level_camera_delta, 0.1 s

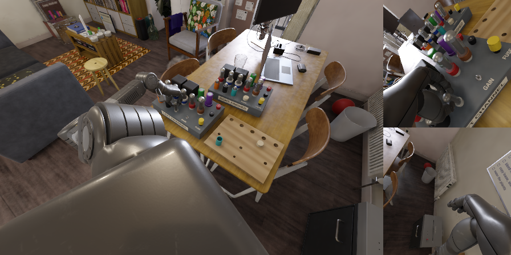R 597 116 34, 0 100 0, 85 0 53, 96, tips 15 -12 123, 21 106 124, 4 106 125, -13 107 122, -28 104 102. L -90 592 577, 1 100 5, -85 3 -53, 12, tips 15 -34 123, 24 -61 125, 6 -62 124, -10 -43 56, -22 -42 51. Base. Head 58 54. Camera 1451, 0 81 58, 100 0 0

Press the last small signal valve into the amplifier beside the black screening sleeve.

R499499503500500500500 L500501500500500500501t500501500i500499500m500499500r500500500l500500500 B500500500
